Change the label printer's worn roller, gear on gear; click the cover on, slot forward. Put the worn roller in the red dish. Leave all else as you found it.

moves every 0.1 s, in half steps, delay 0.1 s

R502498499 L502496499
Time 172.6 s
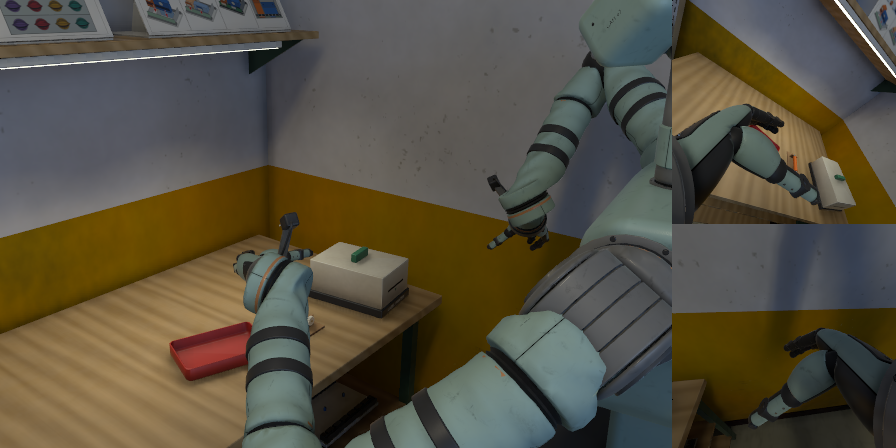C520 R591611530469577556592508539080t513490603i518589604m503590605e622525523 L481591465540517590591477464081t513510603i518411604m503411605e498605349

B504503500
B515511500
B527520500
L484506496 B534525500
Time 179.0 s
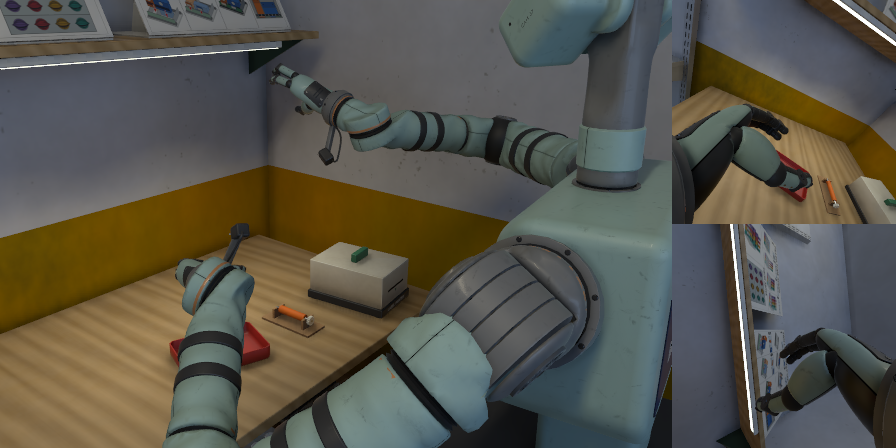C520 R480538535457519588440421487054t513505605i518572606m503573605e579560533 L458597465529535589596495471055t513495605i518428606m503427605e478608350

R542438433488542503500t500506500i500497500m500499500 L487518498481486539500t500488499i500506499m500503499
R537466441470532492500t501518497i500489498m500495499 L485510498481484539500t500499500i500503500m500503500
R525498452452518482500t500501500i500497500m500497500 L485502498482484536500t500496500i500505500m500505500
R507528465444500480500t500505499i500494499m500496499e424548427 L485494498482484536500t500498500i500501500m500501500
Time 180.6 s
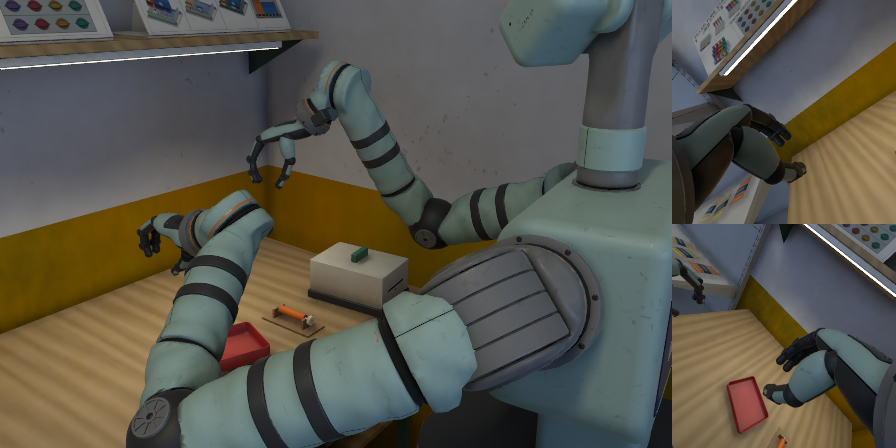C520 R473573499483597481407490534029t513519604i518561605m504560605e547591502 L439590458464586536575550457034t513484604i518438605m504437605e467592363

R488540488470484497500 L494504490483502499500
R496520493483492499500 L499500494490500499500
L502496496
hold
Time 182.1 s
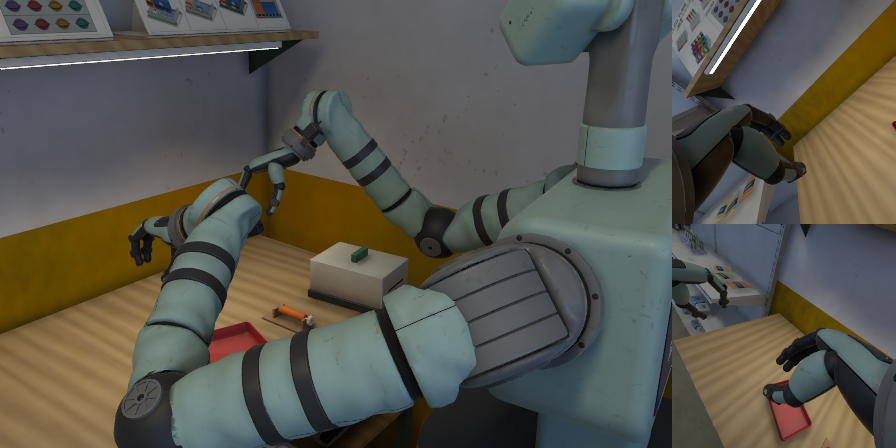C520 R470582495489590457403500525029t513519604i518561605m504560605e549595502 L436592455465591524575542449034t513484604i518438605m504437605e466588363

R503524501e513514537 L503524501e506554515
R502536503e513524541 L501538502e506570515
R501546502e515530540 L500548500e506576515
R501552502e515532537 L500550500e508578514
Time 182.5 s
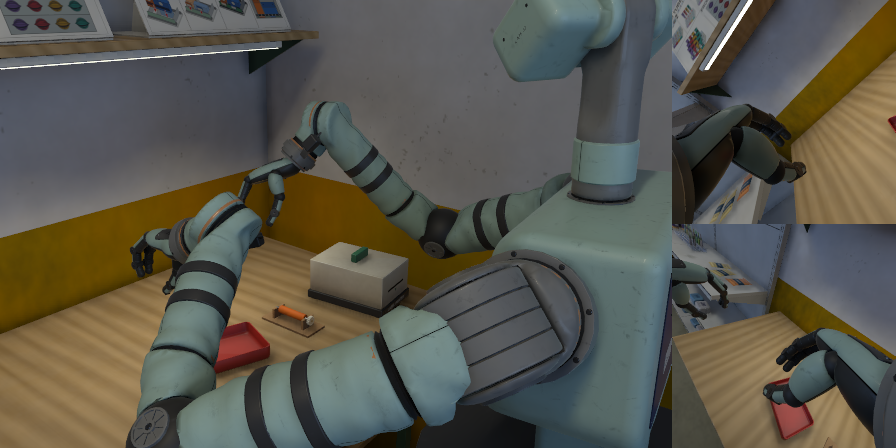C520 R470588495489590458403500525029t513519604i518561605m504560605e552598508 L436598455466591524575542449034t513484604i518438605m504437605e467599365

R502544499e509532532 L502544499e505570513
R503536498e505530527 L503538498500500500500e502562515
R503536498e504528526 L503536498e499560514
R503536501e502528527 L502538499e500560516
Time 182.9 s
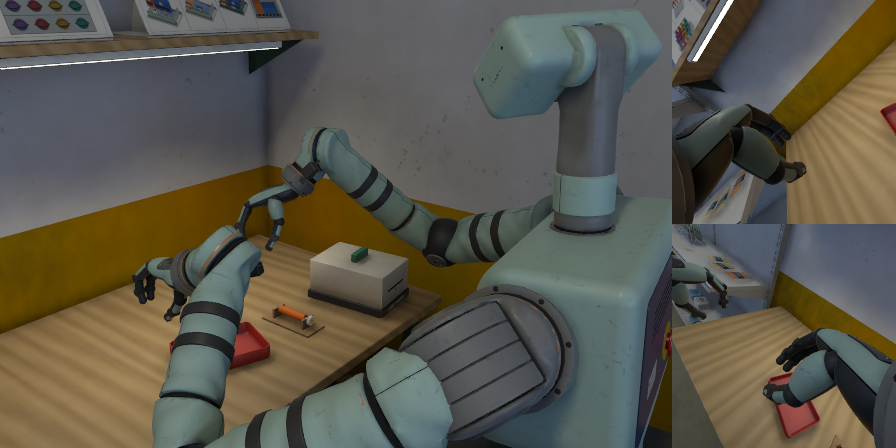C520 R469599495489590458403500525029t513519604i518561605m504560605e555605516 L436609455466591524575542449034t513484604i518438605m504437605e468614367

R503536501499500498500e501528525 L502538499e500560516
R502536499e501528525 L502536499e500560516
R502534499e501528525 L502534499e500560519
R503534498e502526527 L502534499e501562521
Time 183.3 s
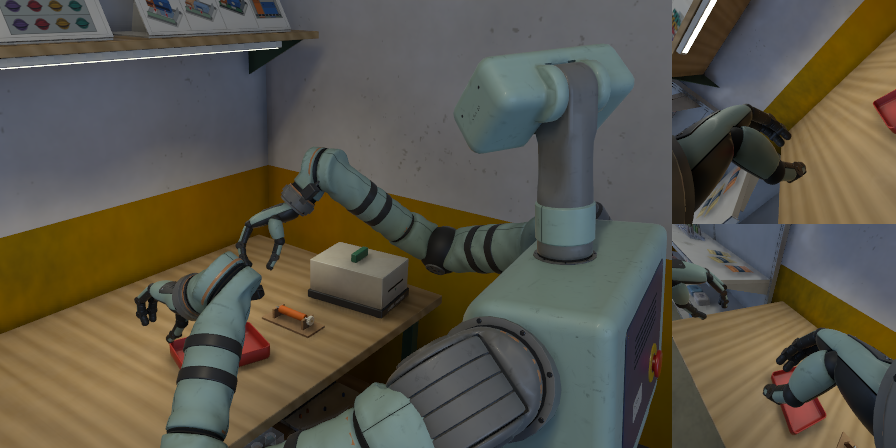C520 R469609495490590457403501525029t513519604i518561605m504560605e556612522 L436618455466591524575541449034t513484604i518438605m504437605e468628370

R503534498e503524528 L502534499e503564524
R503534498e504520530 L503534498e506568526
R503528498e505514532 L504530500e507568531
R503516498501498502500e501506532 L503518498e505562539
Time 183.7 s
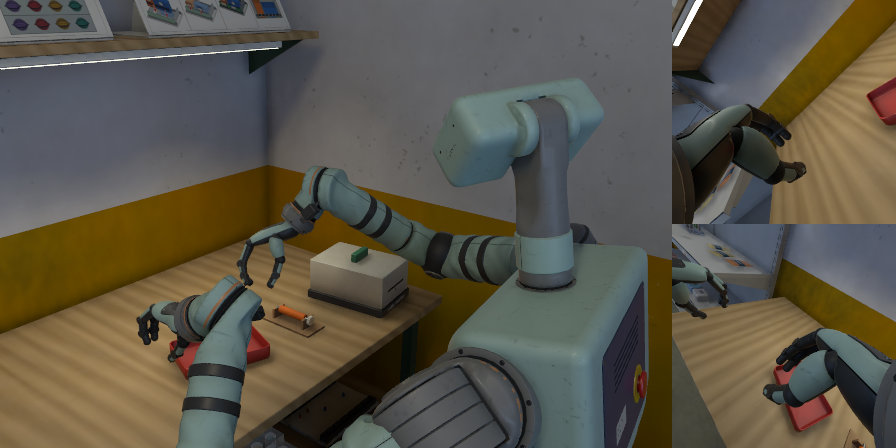C520 R469617495490590457403501525029t513519604i518561605m504560605e556617529 L436626455466591524575541449034t513484604i518438605m504437605e469643375

Re504490523 Le510542536
R503494498 L503496498
R505492497
hold
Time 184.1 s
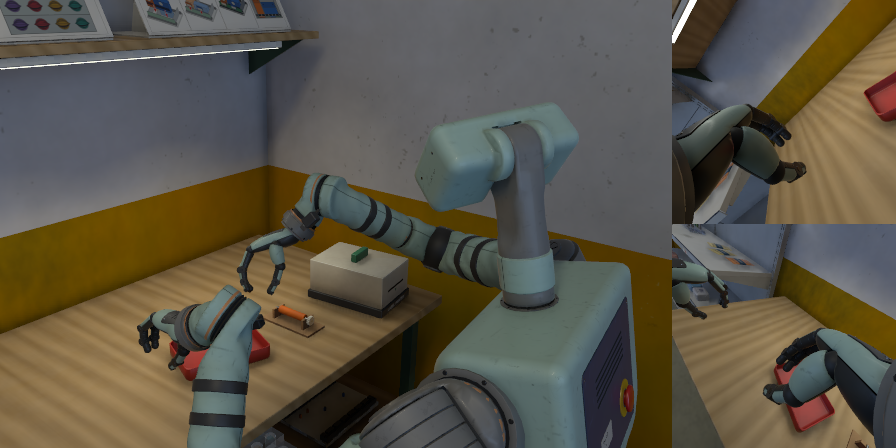C520 R469619495489590458403500524029t513519604i518561605m504560605e557615534 L436629455466591524575542449034t513484604i518438605m504437605e471652382

hold
L500500500
Re494514494
Re487528487 L502498499501500502500
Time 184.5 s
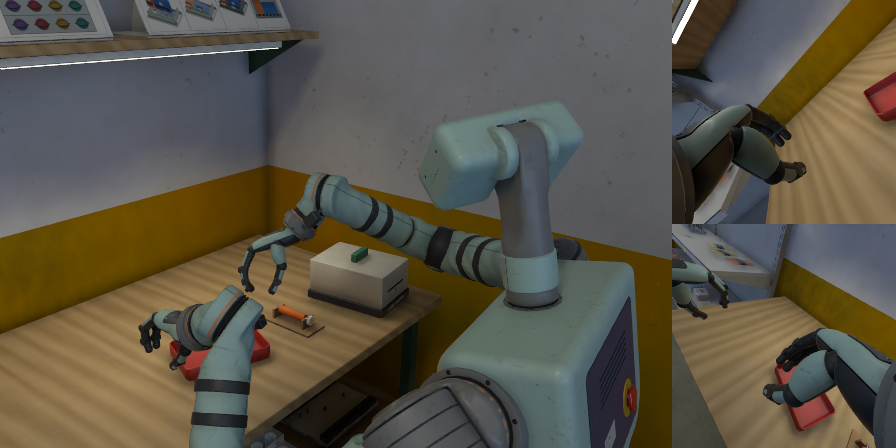C520 R470619495490590458403500524029t513519604i518561605m504560605e557615534 L437629455466591524575542449034t513484604i518438605m504437605e471652381

Re485532483
hold
hold
Re496510493
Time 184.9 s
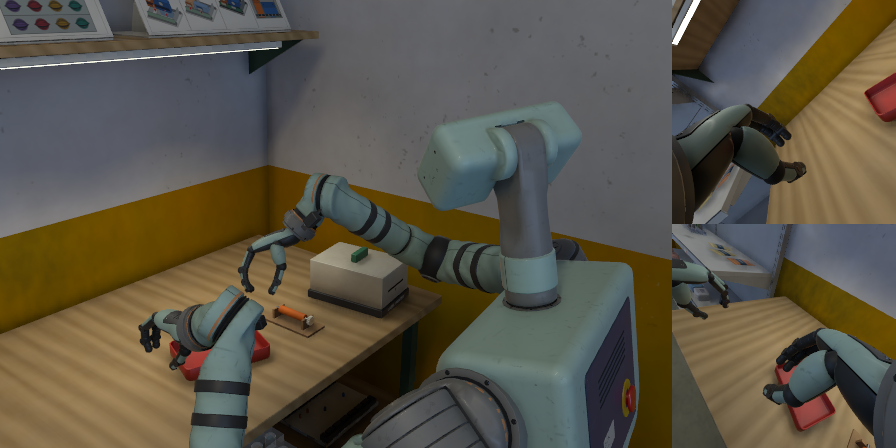C520 R470619495490590458403500524029t513519604i518561605m504560605e555620531 L437629455465591524575542449034t513484604i518438605m504437605e471652381

Re484534477
Re470556457
Re459564443
Re456562433
